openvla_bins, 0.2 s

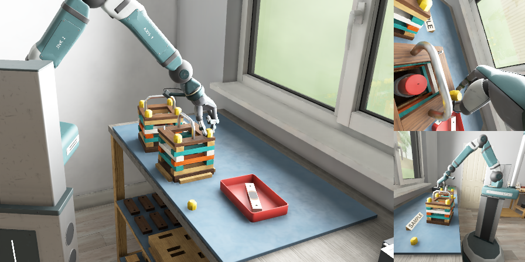R 41 0 1414, 14 99 8, 65 -15 74, 16, tips 15 24 124, 16 66 125, 6 43 73. Base. Camera 714, 3 -92 -38

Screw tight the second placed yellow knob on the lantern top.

128 128 128 139 145 144 37 128 128 128 128 127 129 128 128 128 128 128 128
